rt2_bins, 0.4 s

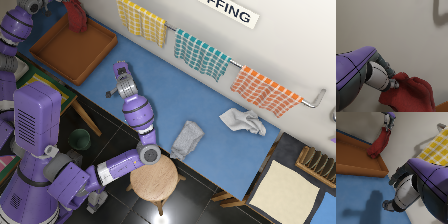R 588 -36 1007, 17 22 -96, 59 76 28, 40, tips 15 19 124, 21 74 125, 4 75 125, -12 75 122. L 763 419 1068, 50 2 -87, -86 -2 -50, 1, tips 17 -36 126, 21 -53 126, 9 -52 126, -13 -47 122. Base. Camera 209 -551 2126, 30 19 -93, 57 -82 1

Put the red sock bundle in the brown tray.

0 128 128 128 128 128 128 148 128 128 128 128 128 128 128 128 128 128 128 128 145 135 126 129 117 113 255 128 128 128 128 128 128 128 128 128 128 128 128 128 128 128
